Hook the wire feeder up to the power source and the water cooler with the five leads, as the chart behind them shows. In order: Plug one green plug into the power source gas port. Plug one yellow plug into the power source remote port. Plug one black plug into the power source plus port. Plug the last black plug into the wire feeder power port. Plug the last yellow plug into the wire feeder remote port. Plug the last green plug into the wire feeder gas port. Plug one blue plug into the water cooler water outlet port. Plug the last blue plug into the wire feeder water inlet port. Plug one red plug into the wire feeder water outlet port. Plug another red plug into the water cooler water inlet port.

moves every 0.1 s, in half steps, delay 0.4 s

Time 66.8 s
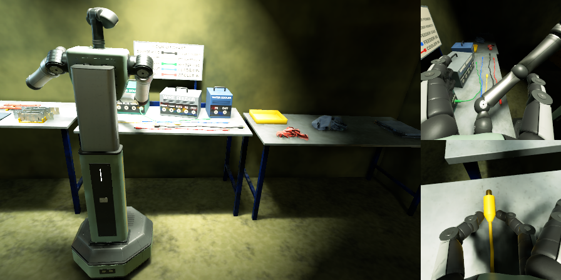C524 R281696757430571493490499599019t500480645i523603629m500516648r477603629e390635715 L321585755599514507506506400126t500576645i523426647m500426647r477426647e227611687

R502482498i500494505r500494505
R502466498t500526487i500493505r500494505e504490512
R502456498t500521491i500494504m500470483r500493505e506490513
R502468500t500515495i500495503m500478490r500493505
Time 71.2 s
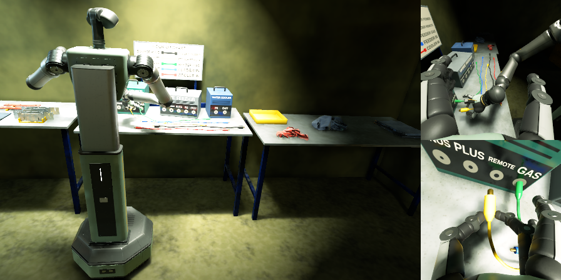C524 R347680791502571570593473525015t500481644i523576646m500513646r477576646e428633716 L321585755599514507506506400126t500576645i523426647m500426647r477426647e227611687

Rt500518492m500473486
Rt500512495i500498501m500482492r500498501
Rt500511496i500499500r500499500
R501498504498500500500
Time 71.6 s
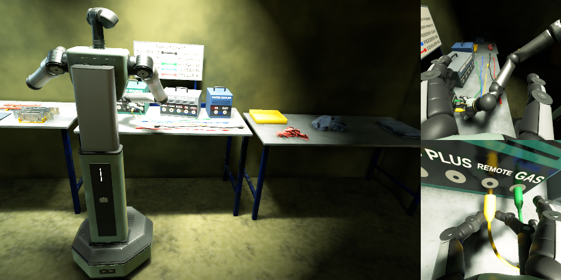C524 R347685800510570571595471515014t500481644i523577645m500513646r477577645e422632718 L320585755599514507506506400126t500576645i523426647m500426647r477426647e227611687

R500500510496502499500i500501500r500501500
R499502508496502499500
R500500502498500500500
hold
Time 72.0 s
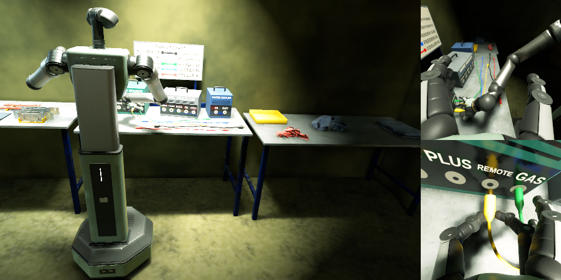C524 R347685800509570571595471516015t500481644i523576646m500513646r477576646e422633718 L321585755599514507506506400126t500576645i523426647m500426647r477426647e227611687

hold
hold
hold
R503498504
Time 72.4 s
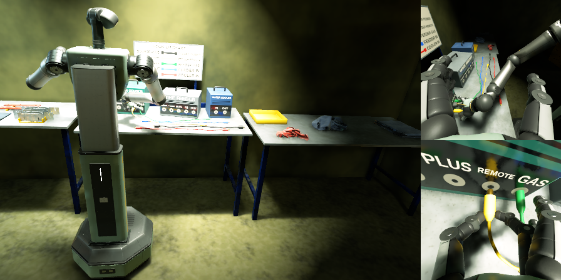C524 R346685802510572569595471516015t500481644i523578646m500513646r477577646e420633718 L320585755599514507506506400126t500576645i523426647m500426647r477426647e227611687

R503498508
R502496510
R500496510
hold
hold
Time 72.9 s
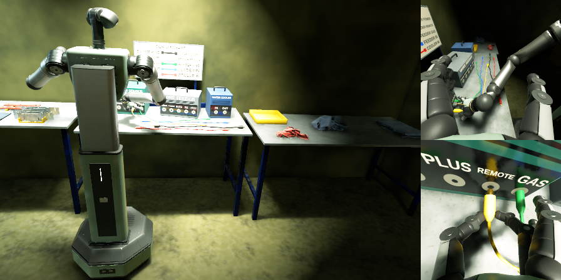C524 R347685802510572569595471516015t500481644i523577646m500513646r477577646e420633718 L321585755599514507506506400126t500576645i523426647m500426647r477426647e227611687

Rt500514495i500500499m500480491
Rt500512495m500483492
hold
Ri500501500
